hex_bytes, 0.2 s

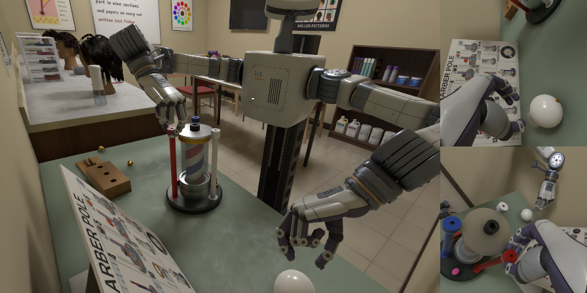R -118 222 557, -1 100 1, 86 1 -50, 17, tips 14 30 124, 24 63 125, 6 63 125, -10 40 65, -21 40 58. L 165 336 272, -14 92 -36, 93 -1 -37, 33, tips 15 -23 124, 23 -71 125, 6 -71 125, -10 -40 66, -21 -39 59. Base. Camera 470, 2 44 90, 100 -5 0

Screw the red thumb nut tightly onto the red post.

8018037FB8097FCCCFF958008008007FD7F37FC8007EE8048008007EB80C8007EF800800800800800800A65800800800800800800800800800800800800800800800800800800
